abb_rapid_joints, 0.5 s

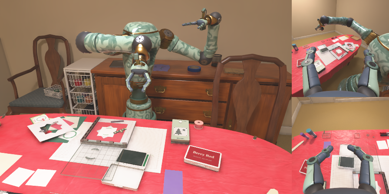R joints 118 55 -107 90 -126 79 -10, 536 -344 303, 57 -51 -64, -66 -75 0, 26, tips 0 -19 97, 0 18 97. L joints 57 40 3 120 -56 82 -100, 305 116 442, 1 -99 -15, -100 -2 6, 83, tips 0 50 96, 0 -49 97. Torso joints 340. Camera 1035 -657 547, -75 52 -42, 57 82 -1
T_ROB_R: MoveAbsJ [117.7,54.8,-107.2,90.5,-126.2,79.5,-10.1], vmax, fine, tool0;
T_ROB_R: g_MoveTo 25.5;
T_ROB_R: Set_thumb [0.0,-18.6,96.9];
T_ROB_R: Set_index [0.0,17.9,96.8];
T_ROB_L: MoveAbsJ [56.5,39.7,3.1,120.1,-55.6,81.7,-99.6], vmax, fine, tool0;
T_ROB_L: g_MoveTo 83.2;
T_ROB_L: Set_thumb [0.0,49.7,96.4];
T_ROB_L: Set_index [0.0,-49.4,96.7];
Set_torso [340.4];

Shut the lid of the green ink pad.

T_ROB_R: MoveAbsJ [116.7,56.3,-101.5,92.4,-127.9,83.0,-11.8], vmax, fine, tool0;
T_ROB_R: g_MoveTo 26.1;
T_ROB_R: Set_thumb [0.0,-18.1,96.9];
T_ROB_R: Set_index [0.0,18.2,96.6];
T_ROB_L: MoveAbsJ [59.3,40.4,3.5,120.8,-54.8,81.2,-98.0], vmax, fine, tool0;
Set_torso [286.4];
